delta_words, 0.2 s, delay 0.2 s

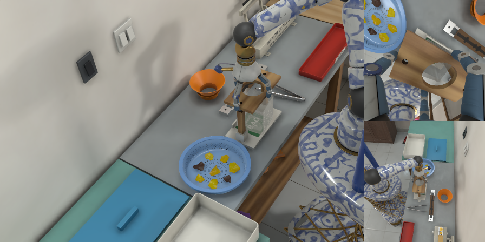R 79 1141 1197, -1 100 0, 58 0 81, 121, tips 0 -67 148, 60 35 147, -60 34 147. Base. Camera 1330, -9 72 69, 99 12 0

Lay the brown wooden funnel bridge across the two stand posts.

R right 1 down 10 near 1 tipaway 0 close 15t500513501i472490501m528490501
